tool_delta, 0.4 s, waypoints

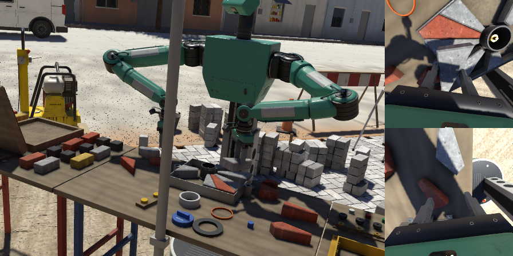R -72 651 1800, 0 100 -1, 38 1 92, 69. L 256 597 1532, 0 100 -1, -33 1 94, 47. Base. Camera 748, 3 30 95, 100 -9 0

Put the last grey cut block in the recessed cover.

R602515519500500507500 L627560491500501458489 B500500500
